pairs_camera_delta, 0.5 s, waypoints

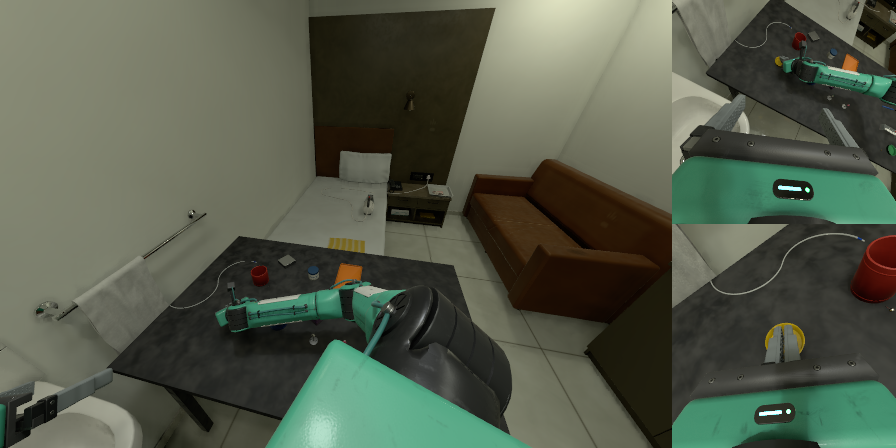R -412 321 868, -55 16 82, 75 -34 57, 3. L -409 241 334, 1 16 99, 99 -16 1, 110. Base. Camera 775, 0 -85 -53

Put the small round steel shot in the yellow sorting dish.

R: position x=-2 y=+8 z=+6 grip=+3 | L: position x=+0 y=+0 z=+0 rotation rx=+0.1 ry=+0.0 rz=+0.0 | base forward=+0 left=+0 turn_left=+0.0
